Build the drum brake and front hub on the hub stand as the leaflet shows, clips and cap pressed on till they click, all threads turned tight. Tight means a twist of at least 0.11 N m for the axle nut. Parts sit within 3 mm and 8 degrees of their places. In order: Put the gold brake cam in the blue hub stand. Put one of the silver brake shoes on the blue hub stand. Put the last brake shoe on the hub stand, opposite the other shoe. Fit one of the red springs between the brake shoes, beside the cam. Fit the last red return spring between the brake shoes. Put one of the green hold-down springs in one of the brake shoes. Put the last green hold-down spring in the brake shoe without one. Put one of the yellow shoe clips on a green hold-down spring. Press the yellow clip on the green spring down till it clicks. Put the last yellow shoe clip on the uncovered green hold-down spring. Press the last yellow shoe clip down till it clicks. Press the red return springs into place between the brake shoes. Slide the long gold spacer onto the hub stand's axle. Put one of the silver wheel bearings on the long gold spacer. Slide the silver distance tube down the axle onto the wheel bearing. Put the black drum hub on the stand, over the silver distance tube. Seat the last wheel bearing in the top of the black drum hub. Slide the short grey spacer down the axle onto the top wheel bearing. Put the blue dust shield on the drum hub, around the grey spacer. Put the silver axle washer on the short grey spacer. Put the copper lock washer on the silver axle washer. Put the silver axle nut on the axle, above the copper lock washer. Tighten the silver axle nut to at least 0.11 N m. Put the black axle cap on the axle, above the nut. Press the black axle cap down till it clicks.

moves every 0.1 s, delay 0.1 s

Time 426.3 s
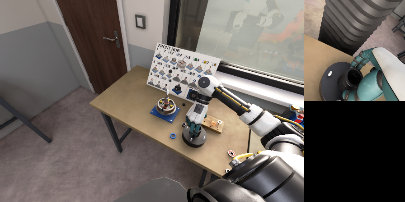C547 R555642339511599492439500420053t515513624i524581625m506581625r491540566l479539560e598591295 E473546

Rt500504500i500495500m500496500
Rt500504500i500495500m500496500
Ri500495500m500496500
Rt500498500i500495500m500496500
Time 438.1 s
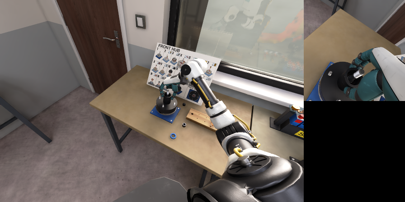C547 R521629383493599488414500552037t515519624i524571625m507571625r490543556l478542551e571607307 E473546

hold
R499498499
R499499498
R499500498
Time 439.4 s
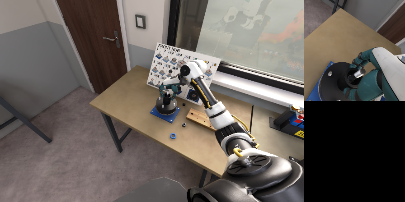C547 R521630383493599488414500552042t515517625i524574625m507574625r490543556l478542551e571608307 E473546

Rt500495500i500507500m499507500r500499504l500499503
Rt500498500m499503500r500498507l501498506
Rr500499504l500499504
Rt500501500r499500504l500500502
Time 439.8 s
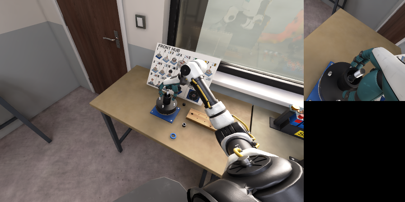C547 R521630383493599488414500552055t515511625i524582625m506581625r490541562l478540556e571607307 E473546

Rr500500502l500500502
Rr500500502l501499503
Rr500500502
R499496499
R499487499r500499501
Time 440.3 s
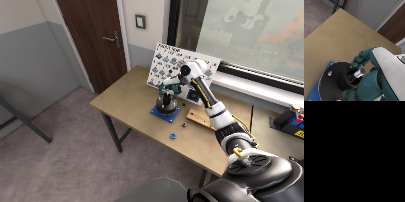C547 R521630383493599488414500552054t515512625i524582625m506581625r490541565l479539559e571607307 E473546

R499477499
R500470498
R500468498
R500470499
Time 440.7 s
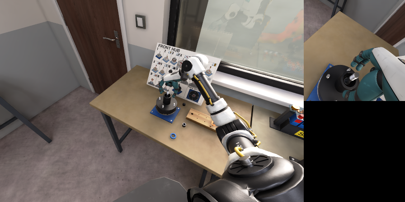C547 R521622383493599488414500552054t515512625i524582625m506581625r490540566l479539560e572605309 E473546

R499474499
R499484499
R499492499
R499498498
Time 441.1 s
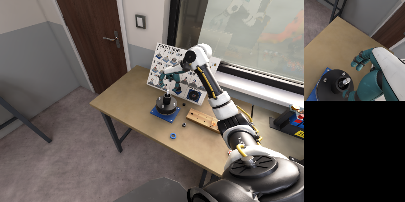C547 R521612383493599488414500552054t515512625i524582625m506581625r490540566l479539560e572601312 E473546

hold
hold
Rt500498501i499503501m500496499
Rt500490501i497511501m499482489
Rt500482500i495517500m499469472
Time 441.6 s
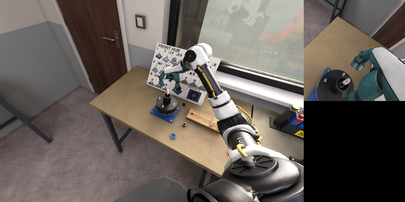C547 R521612383493599488414500552056t515511625i523584626m506578624r490540566l479539560e572601312 E473546

Rt500480498i494516499m500470459
Rt500486497i494513497m501482467
hold
Rm500498493
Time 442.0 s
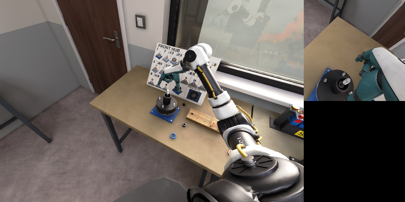C547 R521612383493599488414500552070t515489623i515605624m506544580r490540566l479539560e572601312 E473546

Rm500500495
R501498499500502500500t500510502i500495502m500500496
R506500498500508500500t500517502i500489502
R512503496500515501500t500516501i500489501
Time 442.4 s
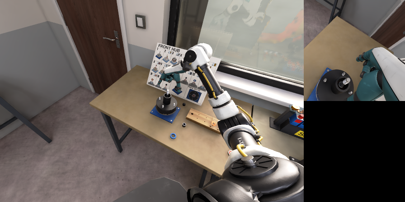C547 R522612383493599488416500554065t515493624i515603625m506543575r490540566l479539560e572601312 E473546

R517507495499520502500t500511500i500488500
R520510495499524502500t500510500i500489500
R521513495499526501500t500513500i500488500
R520514494500524501500i500488500
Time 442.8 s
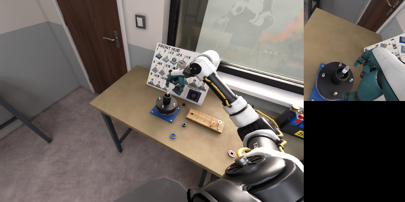C547 R529616382487599490436500577040t515510625i515586626m506543575r490540566l479539560e586597304 E473546

R517513495500521502500t500503500i500490500
R512509496500517502500t500501500i500495500
R506504498500509501500t500501500i500497500
R501501499500503500500t501512498i501489498m500500498r500500498l500501498
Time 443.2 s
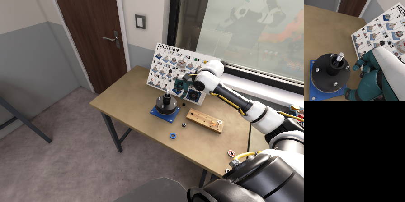C547 R536622381483598494460499592027t515517625i515576626m506543575r490540566l479539560e599587296 E473546

Rt500504499i500495499m500501499r500501500l500501500
Rt500499500i500502500m500501500r500500501
Ri499506501l500500501
hold
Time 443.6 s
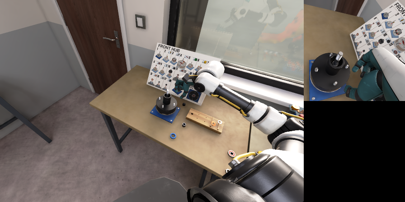C547 R536622380483598494461499592022t515521624i515573625m506544574r490540566l479539559e601586295 E473546

R499499500
hold
hold
hold
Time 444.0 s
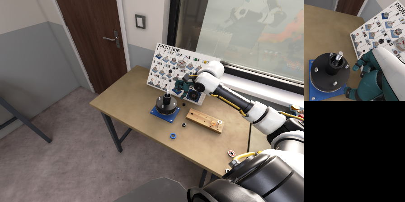C547 R536622381483598494461499592025t515519624i515575625m506544574r490540566l478539559e600587295 E473546

B500502497
B502508486
B504516472
B507525458
B509532446
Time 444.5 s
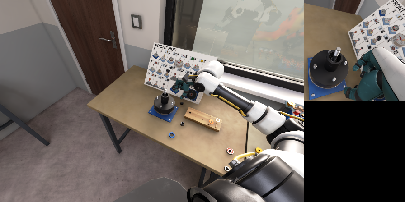C547 R535622380482598494461499592025t515519624i515575625m506544574r490540566l478539559e599587295 E473546

B511537436
B512541430
B513543425
B513542426
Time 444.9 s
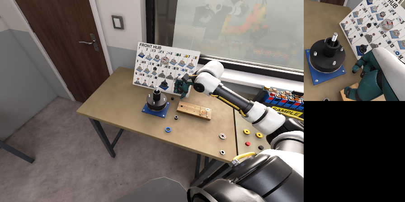C547 R535622380483598494461499592025t515519624i515575625m506544574r490540566l478539559e600587296 E473546

B512540430
B511536438
B509531447
B507524458
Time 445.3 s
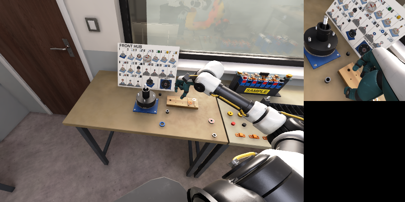C547 R536622381483598494461499592025t515519624i515575625m506544574r490540566l478539559e601586296 E473546

B504516472
B502507487
hold
hold
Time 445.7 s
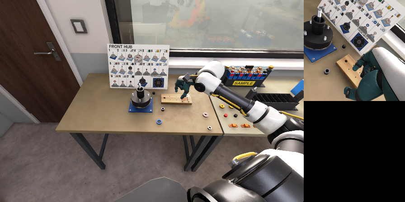C547 R537622381483598494461499592025t515519624i515575625m506544574r490540566l478539559e602586296 E473546

hold
hold
hold
R497498499
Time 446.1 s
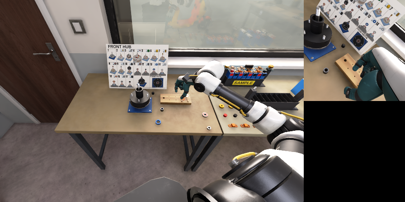C547 R536622381483598494461499592025t515519624i515575625m506544574r490540566l478539559e600587295 E473546

hold
hold
hold
hold
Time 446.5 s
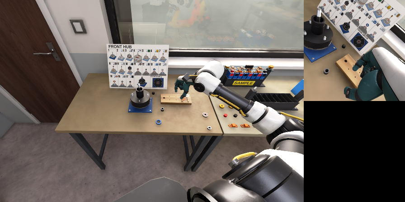C547 R536622381483598494461499592025t515519624i515575625m506544574r490540566l478539559e600587296 E473546

R499498499500508500500
R500499499500517500500
R503501498500523500500
R506502498500526501500
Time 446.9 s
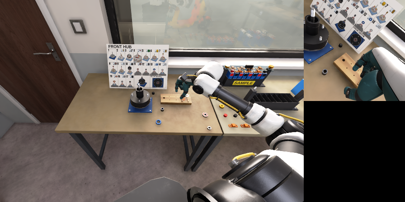C547 R536622381482598496472499596025t515519624i515575625m506544574r490540566l478539559e599589295 E473546

R510504497500527501500
R513507497501527501500
R516510496501527501500
R519512495501527501500
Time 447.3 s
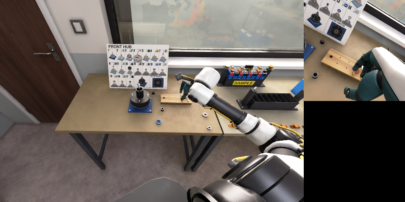C547 R541625380480598505515498599025t515519624i515575625m506544574r490540566l478539559e596599290 E473546

R522514494501527501500
R525517494501528501500
R528519493501527502500
R530520493502527502500
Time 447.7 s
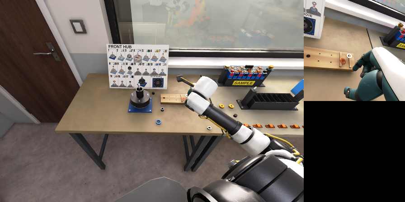C547 R552632378481597514552498585025t515519624i515575625m506544574r490540566l478539559e594604285 E473546

R532521492502527501500
R531522490502528501500
R531521490502528500500
R530522490502527500500
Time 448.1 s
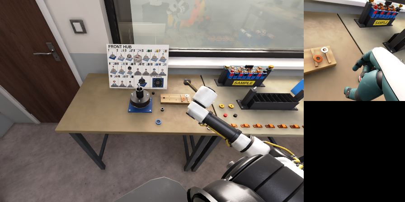C547 R565641375486596524581497558025t515519624i515575625m506544574r490540566l478539559e593608280 E473546

R529521491502527500500
R528520491502527500500
R523516492502523500500
R517513493501518500500
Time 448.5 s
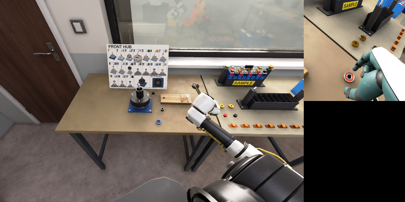C547 R577649372495595530596497527025t515519624i515575625m506544574r490540566l478539559e590612278 E473546

R509507496500511500500
hold
R499498500500500499500
R499498499
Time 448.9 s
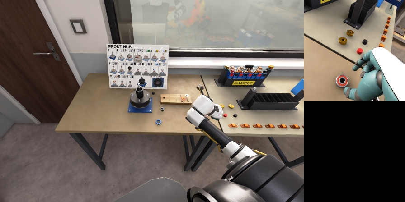C547 R582653370500595531599497510025t515519624i515575625m506544574r490540566l478539559e587614278 E473546

hold
R499500501
R498505507
R496511513
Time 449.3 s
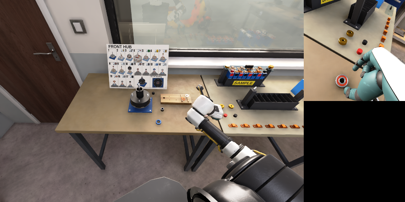C547 R582653370501595531599496510025t515519624i515575625m506544574r490540566l478539559e587614278 E473546

R495513511
R496511505
R498506500
hold
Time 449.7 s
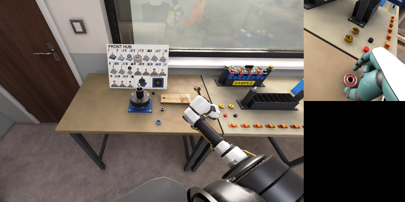C547 R581659374501595531599496510025t515519624i515575625m506544574r490540566l478539559e580619279 E473546

Rt500499500
hold
Rt499505500i500495500
hold
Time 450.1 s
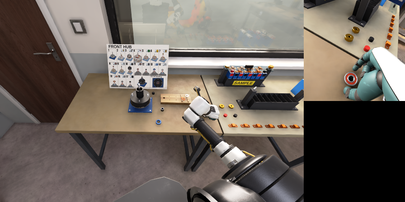C547 R581659374500595531599496510025t516519624i515575625m506544574r490540566l478539559e580619279 E473546

Ri500495500
Rt500505500i500495500
Ri500495500
Rt499505500i500494500
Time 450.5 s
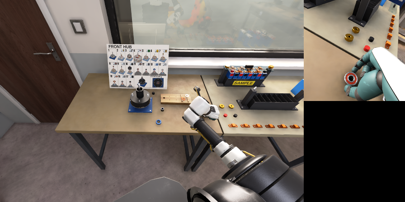C547 R581659374500595531599496510018t516524625i515569626m506544574r490540566l478539559e580619279 E473546

Rt499503499i500496499r500500499
Rt500508498i501493498m500500497r500500497l501500498
hold
Rt500509498i501492498m500500497r500500497l501500497
Rm500500497r500500497
Rm500500497r500500497l500500498
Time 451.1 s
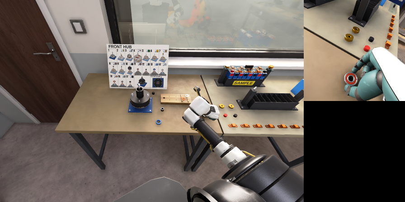C547 R581659374500595531599496510016t516525624i515567625m506544571r490540563l479539557e580619279 E473546

Rm500500497r500500497l500500498
R497495501500499500500
R492487502500496500500m500500497r500501498l500501498
R481479504501490500500t500507499i501493499
